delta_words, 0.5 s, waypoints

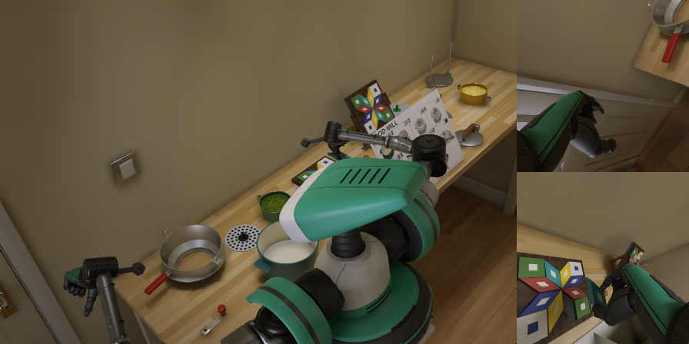R 170 1108 1533, 24 96 12, 0 -12 99, 18, tips 16 24 124, 16 68 125, 7 45 63, -10 42 56, -22 42 51. L -575 998 833, -40 89 -21, 47 0 -88, 36, tips 15 -12 124, 15 -81 126, 6 -44 74, -10 -40 66, -21 -39 60. Base. Camera 1245, -7 60 80, 99 12 0

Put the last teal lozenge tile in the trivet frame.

R left 3 down 80 near 4 cw 3 close 15t501514497i502487497m500500500r500500501l500500500 L right 0 open 1t500501500i500500500m500500500r500500500l501500499 B500500500
